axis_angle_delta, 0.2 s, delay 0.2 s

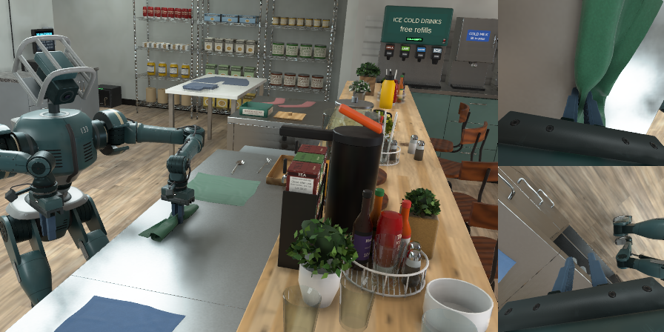R 440 -233 111, 0 1 -100, -100 1 0, 26. L 447 226 14, 0 0 -100, -94 -34 0, 11. Base. Camera 1664 -743 749, -64 70 -32, 73 68 4

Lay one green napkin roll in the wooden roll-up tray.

right position: 0.0 0.0 0.0
left position: 0.1 0.0 4.4; rotation: 0.13 0.25 0.96 0.3; gripper: 0.8
base: 0.0 0.0 0.0
